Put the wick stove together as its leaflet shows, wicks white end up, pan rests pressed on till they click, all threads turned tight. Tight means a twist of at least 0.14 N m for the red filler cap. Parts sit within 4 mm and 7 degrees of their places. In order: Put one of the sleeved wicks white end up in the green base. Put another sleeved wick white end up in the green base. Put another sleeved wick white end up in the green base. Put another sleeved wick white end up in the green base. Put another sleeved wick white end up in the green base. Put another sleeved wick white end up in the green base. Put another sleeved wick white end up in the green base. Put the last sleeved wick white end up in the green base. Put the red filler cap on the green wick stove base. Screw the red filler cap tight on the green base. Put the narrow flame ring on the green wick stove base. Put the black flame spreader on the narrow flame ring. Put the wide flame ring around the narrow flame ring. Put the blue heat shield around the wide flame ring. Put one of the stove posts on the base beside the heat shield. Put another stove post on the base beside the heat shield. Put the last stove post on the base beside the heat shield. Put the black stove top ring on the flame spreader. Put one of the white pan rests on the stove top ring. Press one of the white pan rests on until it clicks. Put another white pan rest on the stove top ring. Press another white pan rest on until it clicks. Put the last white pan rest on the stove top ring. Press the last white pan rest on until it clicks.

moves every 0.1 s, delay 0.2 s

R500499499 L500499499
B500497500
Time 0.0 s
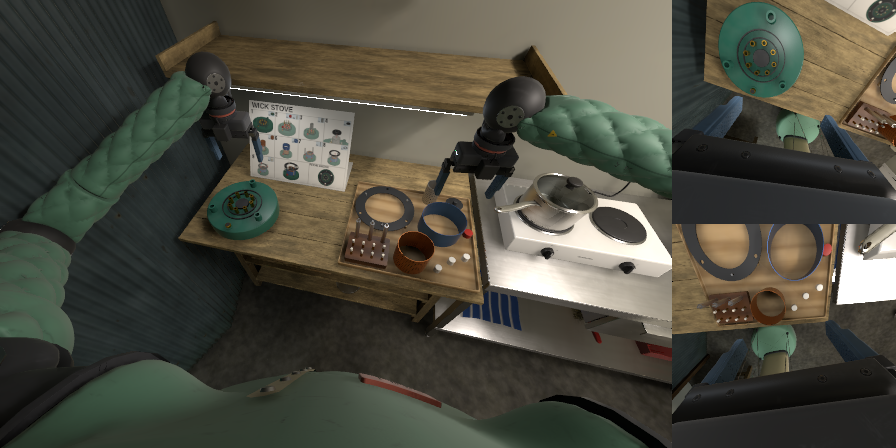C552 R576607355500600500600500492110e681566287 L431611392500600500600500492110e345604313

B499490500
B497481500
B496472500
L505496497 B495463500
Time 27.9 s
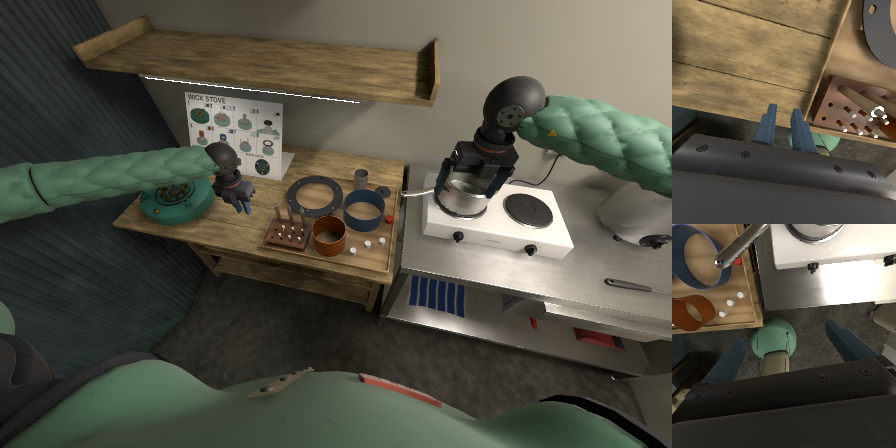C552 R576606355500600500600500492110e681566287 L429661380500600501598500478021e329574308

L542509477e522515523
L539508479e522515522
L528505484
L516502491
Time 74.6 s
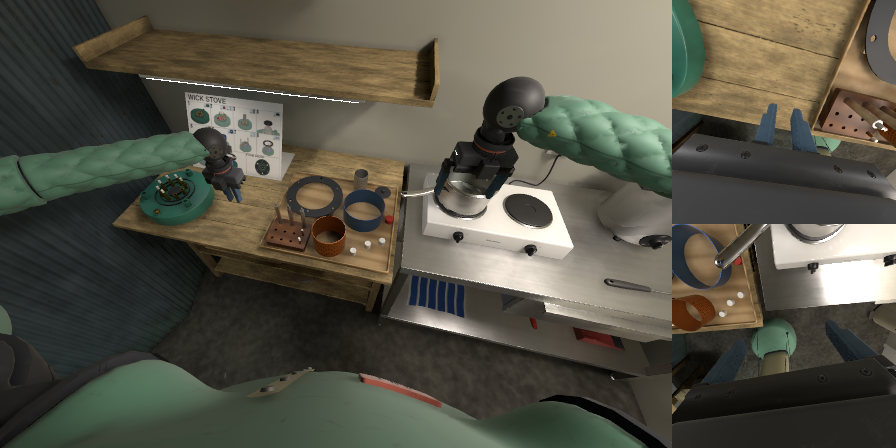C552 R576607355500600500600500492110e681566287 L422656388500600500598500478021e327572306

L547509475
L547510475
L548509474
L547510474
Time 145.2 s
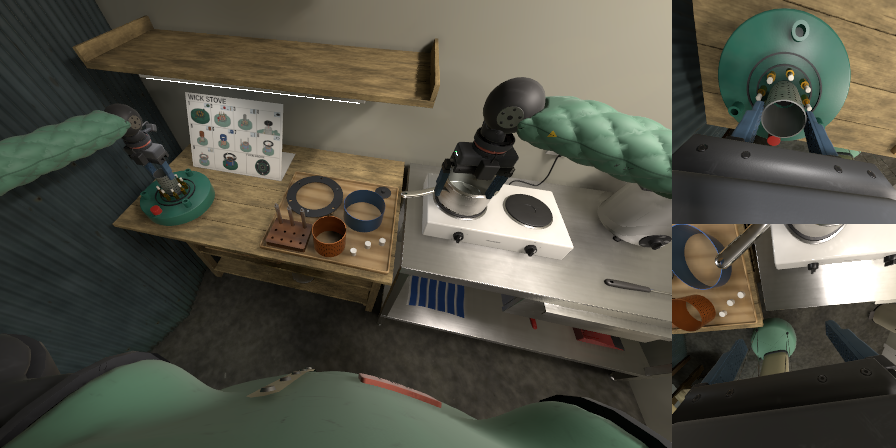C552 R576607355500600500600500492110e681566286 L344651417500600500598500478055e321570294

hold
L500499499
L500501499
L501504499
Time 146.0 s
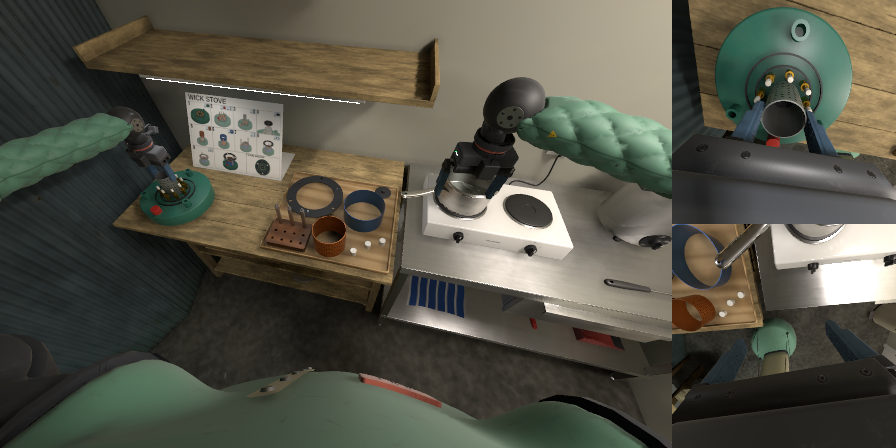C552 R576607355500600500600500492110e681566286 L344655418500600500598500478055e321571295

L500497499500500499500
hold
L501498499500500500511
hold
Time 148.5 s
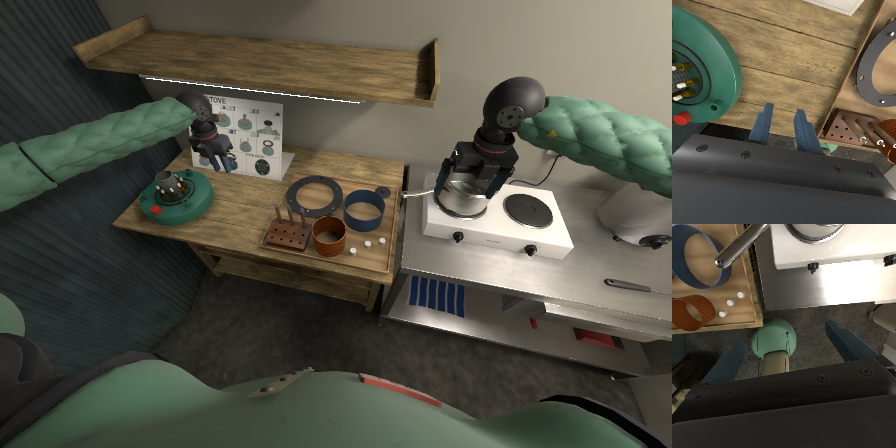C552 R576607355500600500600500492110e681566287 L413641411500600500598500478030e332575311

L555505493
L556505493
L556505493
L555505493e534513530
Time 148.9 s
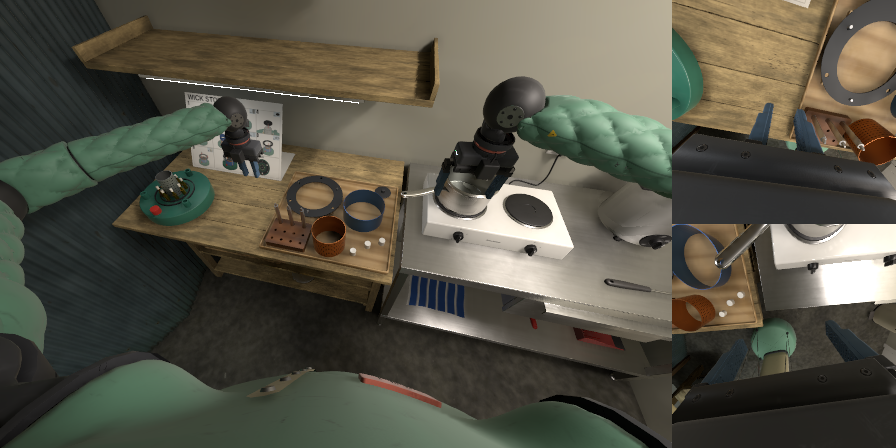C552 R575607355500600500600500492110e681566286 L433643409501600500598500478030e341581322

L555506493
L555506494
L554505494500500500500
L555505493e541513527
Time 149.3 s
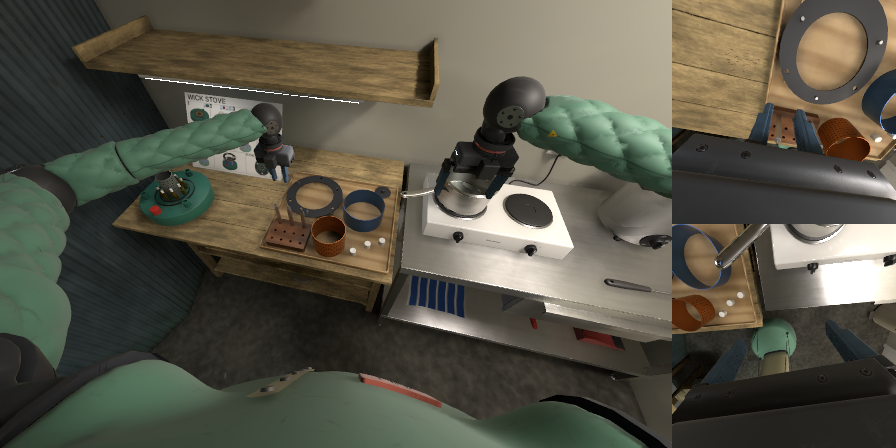C552 R575607354500600500600500492110e680566286 L460647407500600500598500478030e354586332

L554506493
L554505493
L555505493
L553505493e547511522
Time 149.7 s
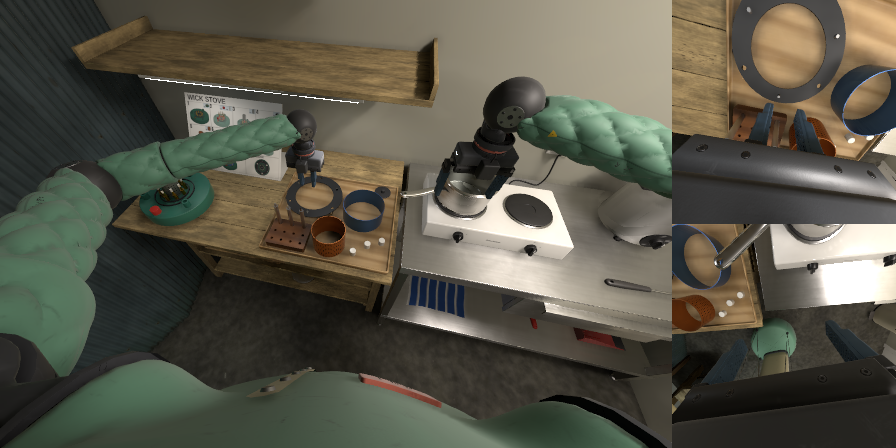C552 R575607354500600500600500492110e680566286 L484649404500600500598500478030e370592343

L553506493e547510520
L554505493e549510519
L554506494
L553505496
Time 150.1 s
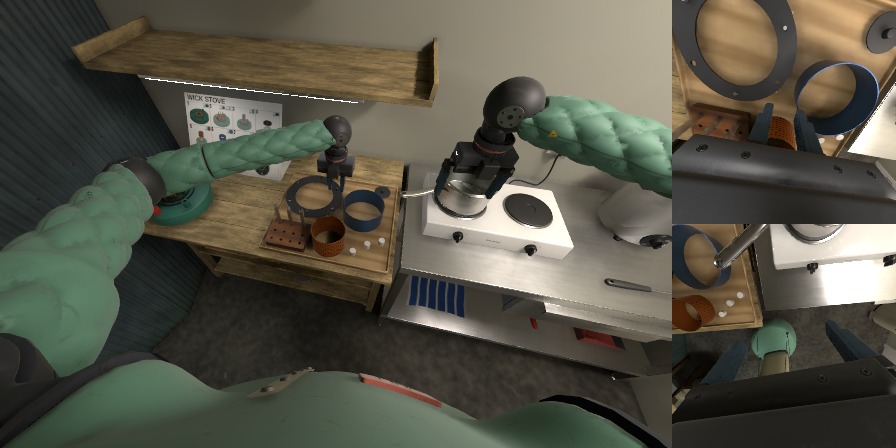C552 R575607354500600500600500492110e680566286 L505652402500600500598500478030e389596351

L554505498
L554505504
L551504513e559501512
L543503526e557495512
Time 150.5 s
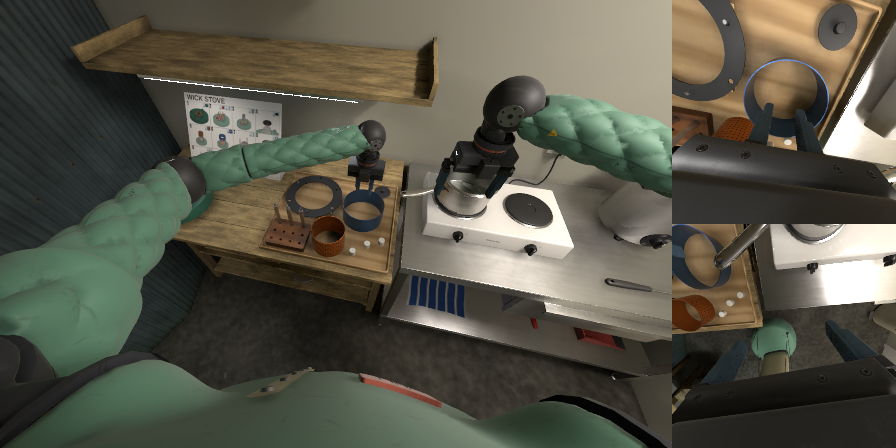C552 R575607354500600500600500492110e680566286 L531655403500600500598500478030e410600357

L532502537501500500500
L522509544
L513517545
L505528534
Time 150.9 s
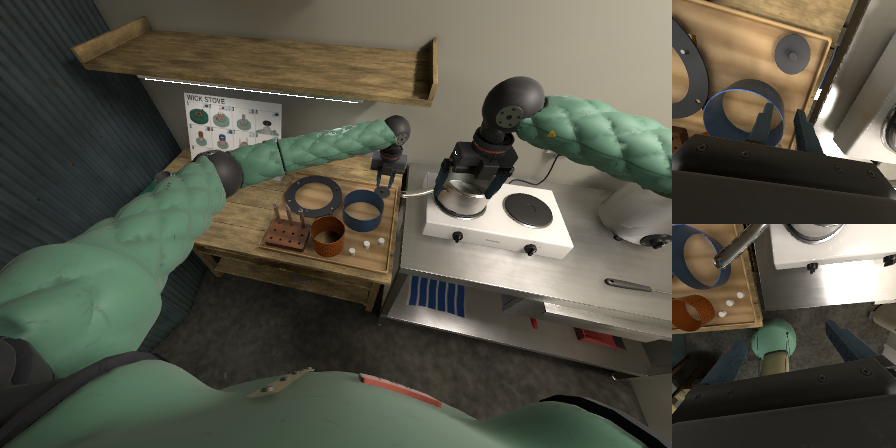C552 R574607354500600500600500492110e679566287 L544658417500600500598500478030e430597361

L501535521
L499530509e520509496
L498520502
L498508500
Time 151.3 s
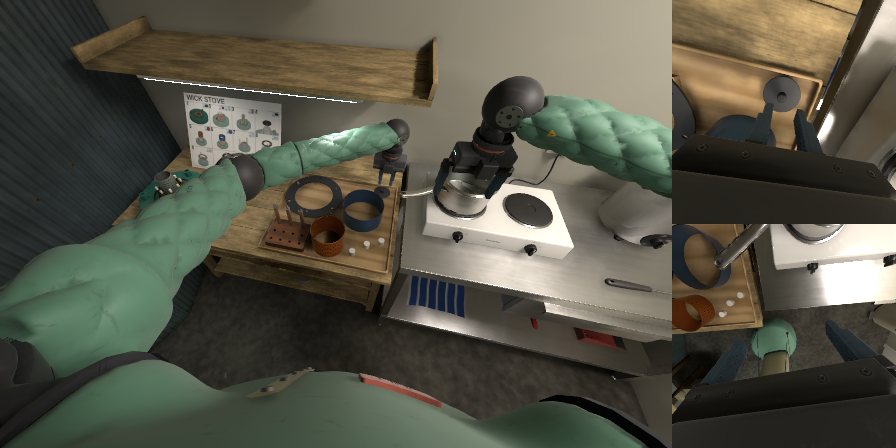C552 R574607354500600500600500492110e679566286 L546672428500600500598500478030e439601359

hold
hold
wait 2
L498498499
L497499499
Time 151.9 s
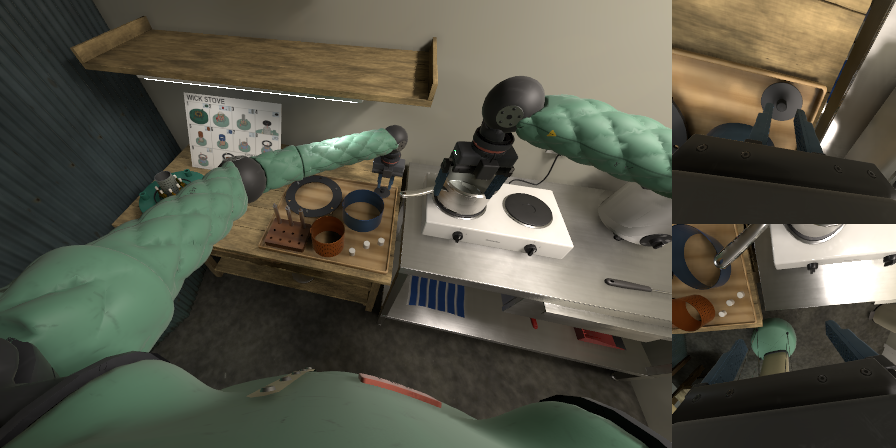C552 R574607354500600500600500492110e679566286 L546674428500600500598500478030e439601359

L496499499
hold
hold
L499499499
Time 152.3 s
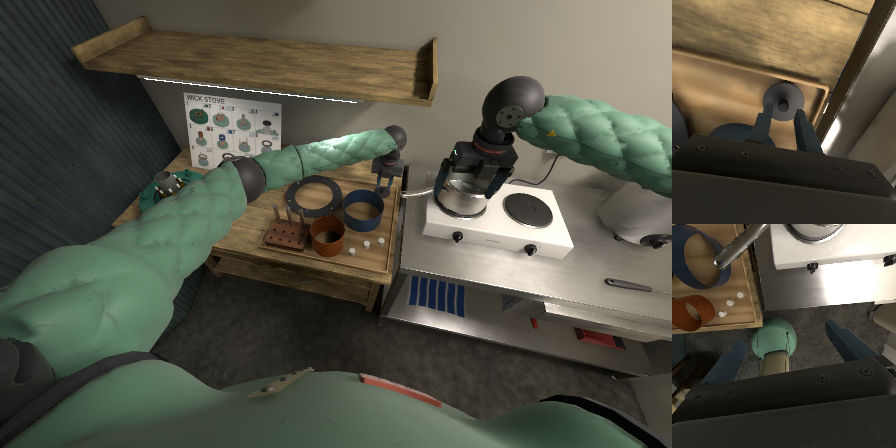C552 R574607354500600500600500492110e679566286 L545674428500600500598500478030e439601359

L499504499
L499509499
L499512499
L499511499
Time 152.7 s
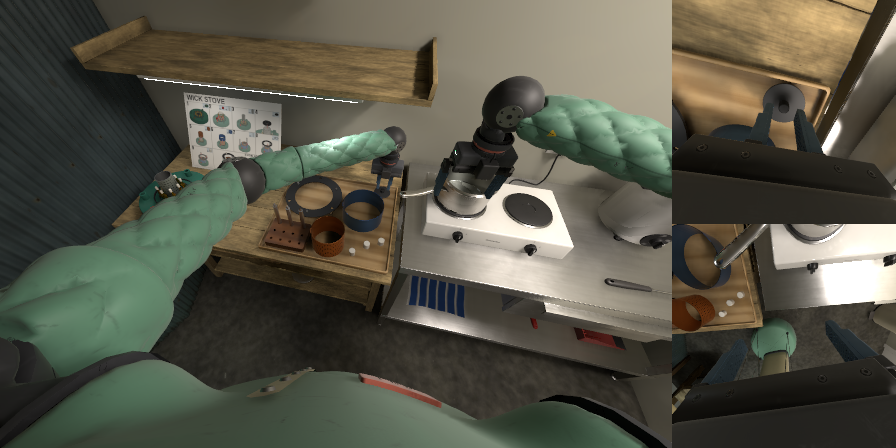C552 R574607354500600500600500492110e679566287 L545677428500600500598500478030e439603359

L499506499
hold
hold
L499498499500500500470
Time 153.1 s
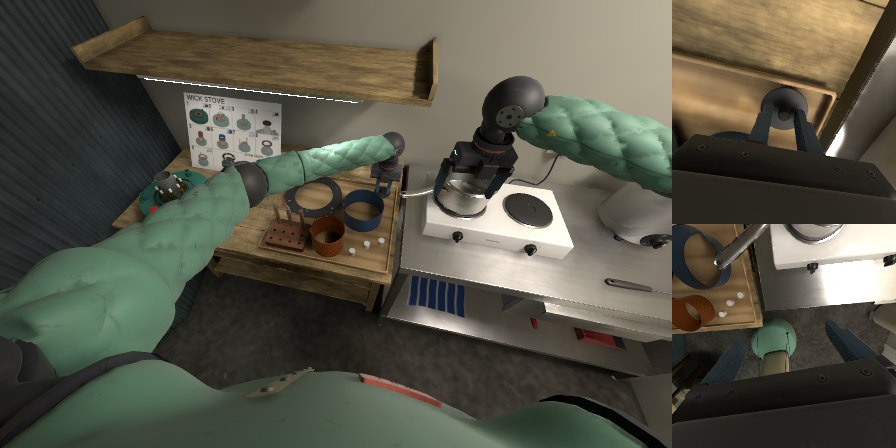C552 R574607354500600500600500492110e679566286 L545680428500600500598500478030e440604358

hold
hold
hold
hold
hold
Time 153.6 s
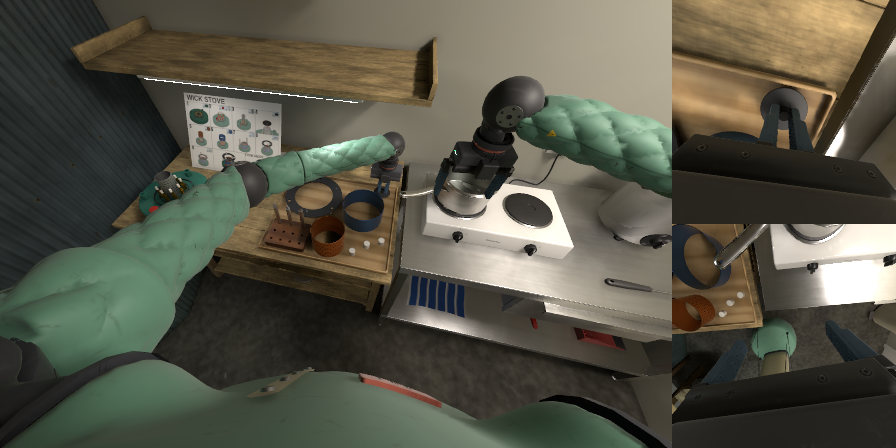C552 R574607354500600500600500492110e679566287 L545680428500600500598500478015e440604358

L499492499
L499484498
L499471496
L498460492e497484507
L495453484
L492457472
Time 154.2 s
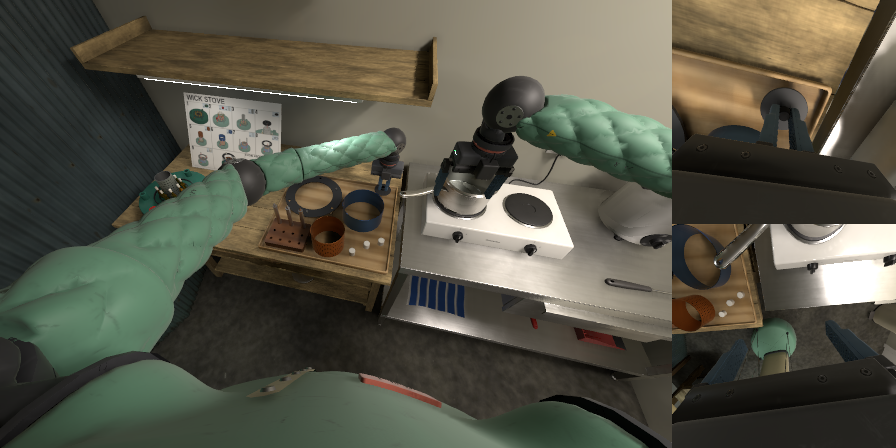C552 R574607354500600500600500492110e679566286 L545669426500600501598500478015e437600360

L488471461
L483483454
L471492457e466506493
L460493465e459503492
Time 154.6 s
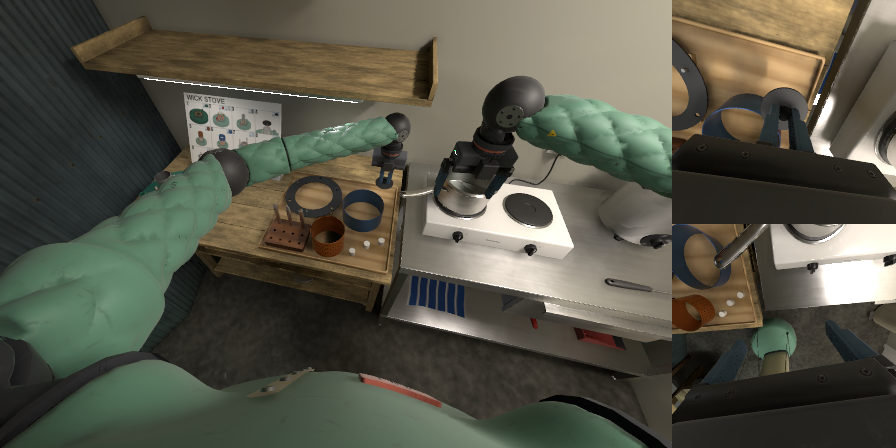C552 R574607354500600500600500492110e679566287 L540656412500600501598500478015e424598360

L451493478e456501491
L447493488e456499490
L444492496e456496489
L444491500e458494488
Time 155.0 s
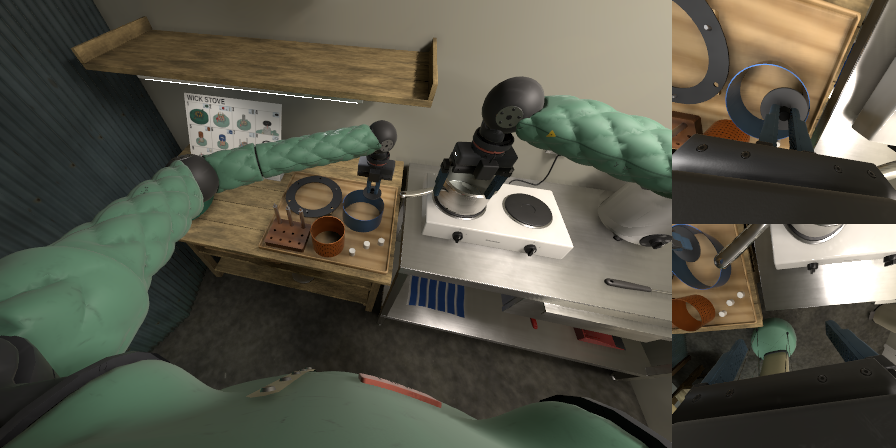C552 R575607354500600500600500492110e679566287 L522654401500600501598500478015e403598355

L444490503e459492488
L446490504e462490488
L447490504
L445490505
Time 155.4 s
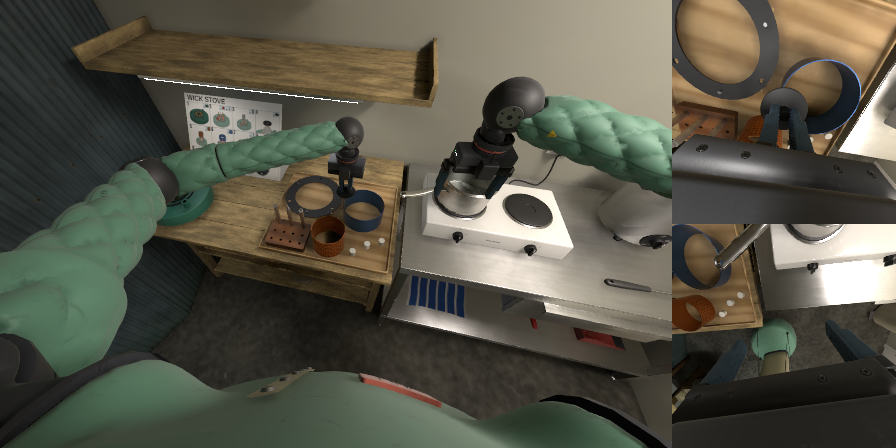C552 R575607354500600500600500492110e680566286 L501650402500600500598500478015e383594349

L446491504
L446490505
L446490504e467488482
L445490504e468486482
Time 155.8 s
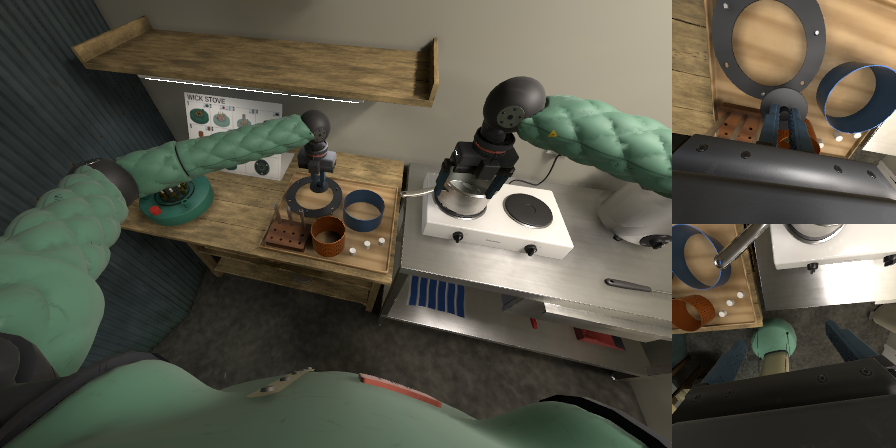C552 R575607354500600500600500492110e680566286 L479647404500600500598500478015e366590341

L445489505
L446490505
L446490504
L446490504
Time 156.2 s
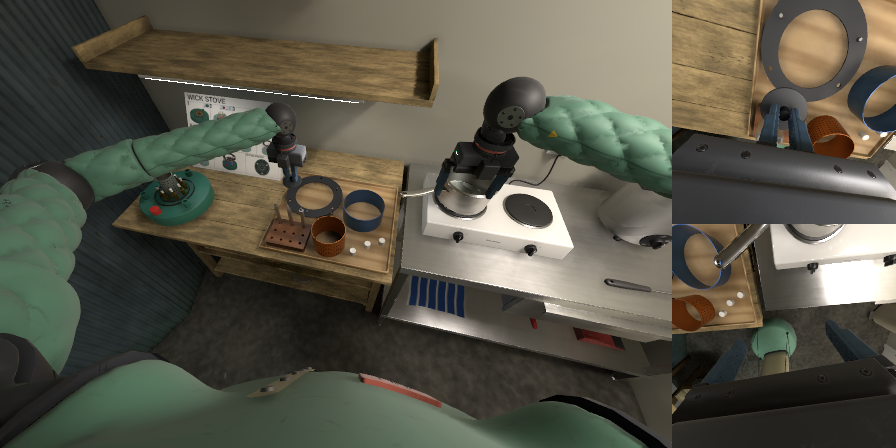C552 R575607354500600500600500492110e681566286 L453643407500600500598500478015e351584331

L446490504e476487480
L447490504e479487482
L446489505e480488481
L447490505e482491481
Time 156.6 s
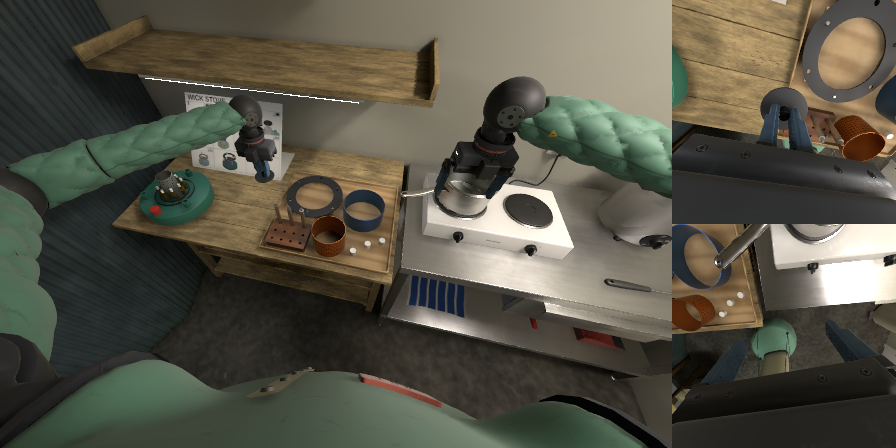C552 R575607354500600500600500492110e681566286 L433639409500600500598500478015e339578320

L447490505e484489483
L447490504
L446489504
L446490504
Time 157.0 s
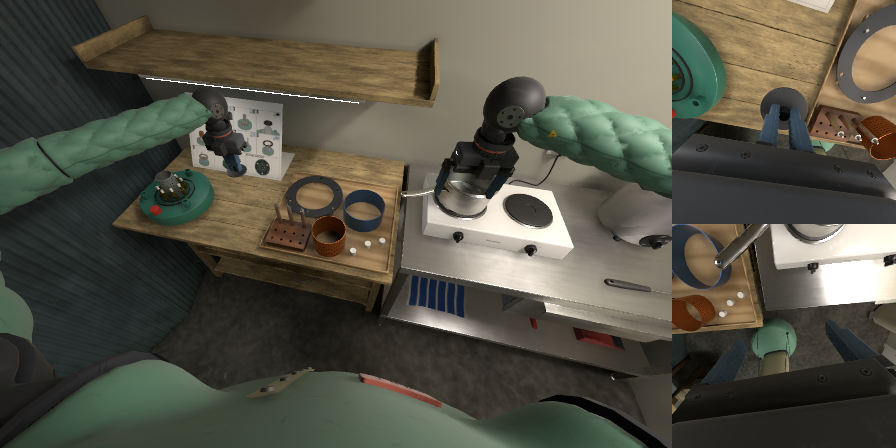C552 R576607355500600500600500492110e681566286 L409636411500600500598500478015e330572310

L448490504
L448489504
L447489504e493491491
L448490505e494491492
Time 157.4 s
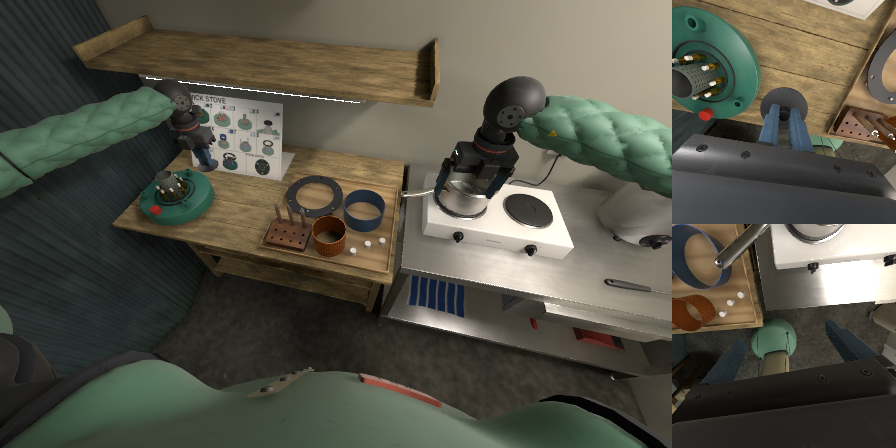C552 R576607355500600500600500492110e681566287 L383631413500600500598500478015e324568301

L447492505
L448496504
L449504504
L451513504
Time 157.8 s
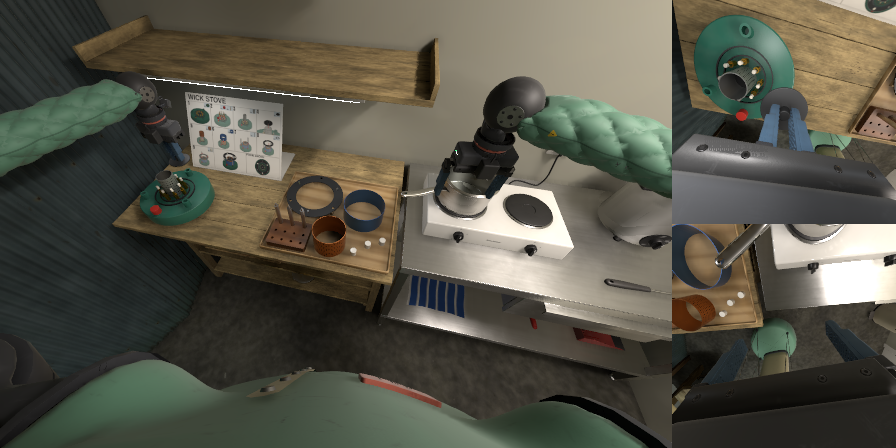C552 R576607355500600500600500492110e681566287 L361629416500600500598500478015e320564295

L464525503
L479531501
L492526500
L499516499
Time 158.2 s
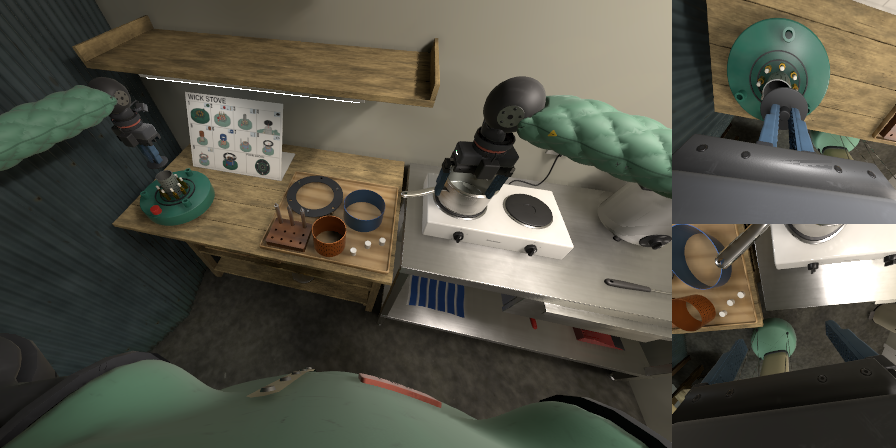C552 R576607355500600500600500492110e682566287 L344640417500600500598500478015e320567293

L501506498
L501500498
hold
hold
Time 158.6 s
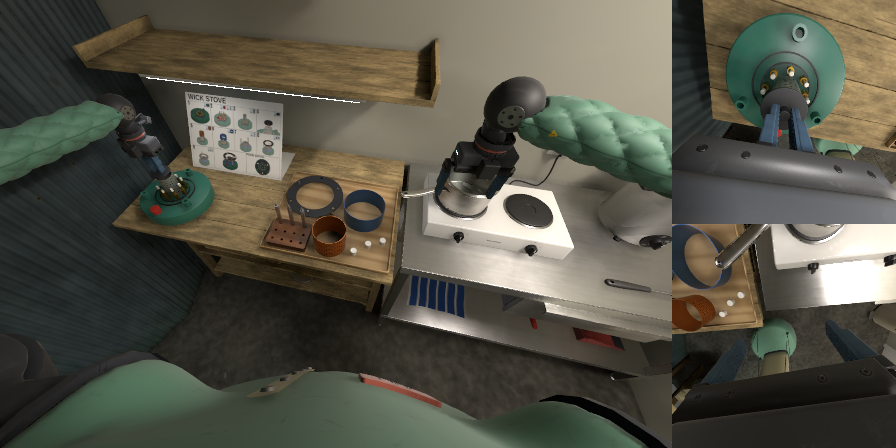C552 R576607355500600500600500492110e681566286 L343645417500600500598500478015e320568293

hold
hold
L502497499
L503497499
L503497499
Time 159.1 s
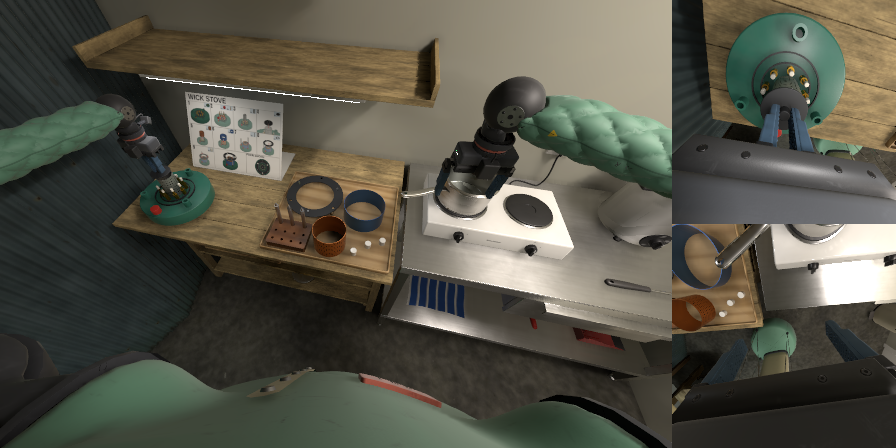C552 R576607355500600500600500492110e681566286 L344645417500600500598500478015e320568293

hold
hold
L501500499e505502510
L501503500e505502509
L501506499
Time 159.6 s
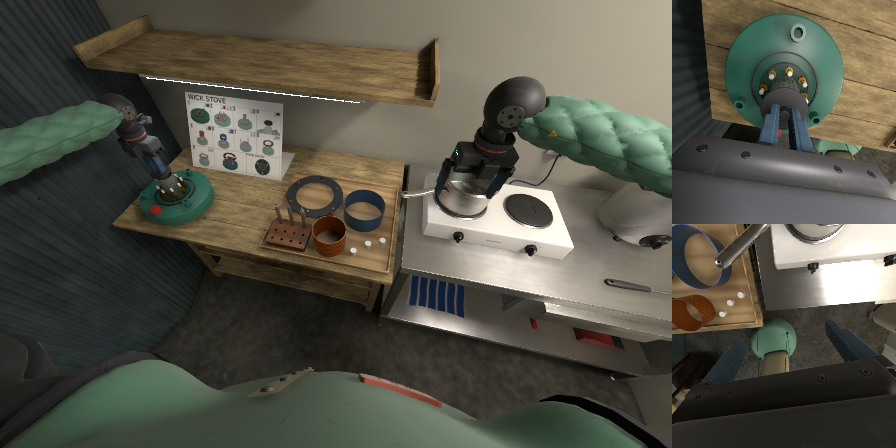C552 R576607355500600500600500492110e681566286 L344645417500600500598500478015e320568294

L501507499
L501504499
L501500499
hold
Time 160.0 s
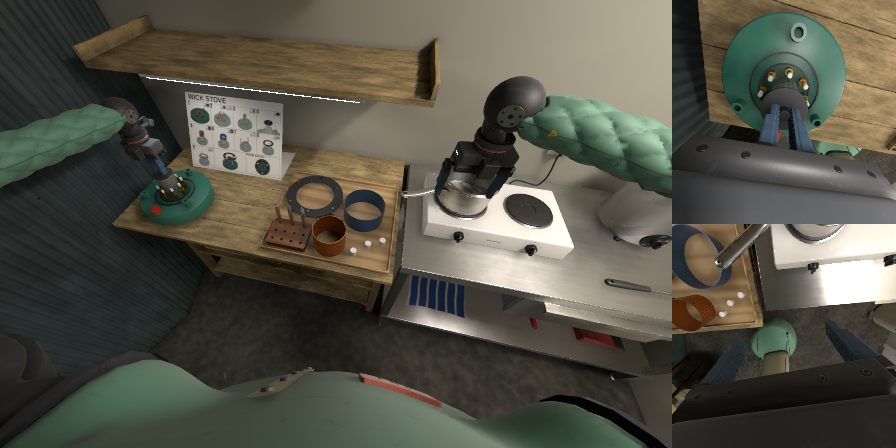C552 R576606355500600500600500492110e681566286 L344648418500600500598500478015e321568294

L501498498
hold
hold
L501498499500500500511
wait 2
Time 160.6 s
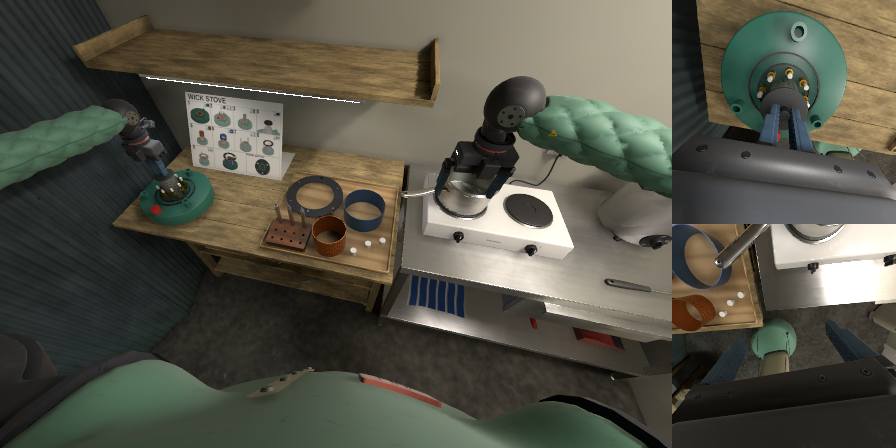C552 R576606355500600500600500492110e681566286 L344648417500600500598500478015e321569294

hold
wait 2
L501491499500500500496
L503483498
L511473495
